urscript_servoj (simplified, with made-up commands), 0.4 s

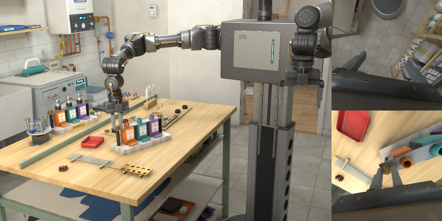R joints 87 58 -103 80 -73 1 47, 516 -511 130, 1 0 -100, -91 42 -1, 23. L joints 129 43 -120 129 -71 20 -165, 421 291 335, 0 0 -100, -39 92 0, 110. Torso joints 865. Base. Camera 1658 650 709, -76 -58 -30, -60 80 -3
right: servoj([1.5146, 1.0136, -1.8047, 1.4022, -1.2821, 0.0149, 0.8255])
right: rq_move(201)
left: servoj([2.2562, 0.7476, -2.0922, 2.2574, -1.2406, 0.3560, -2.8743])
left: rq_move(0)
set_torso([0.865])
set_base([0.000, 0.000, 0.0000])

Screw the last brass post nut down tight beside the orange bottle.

right: servoj([1.5149, 1.0130, -1.8042, 1.3995, -1.2832, 0.0164, 0.8244])
right: rq_move(175)
left: servoj([2.2555, 0.7467, -2.0923, 2.2558, -1.2405, 0.3561, -2.8750])
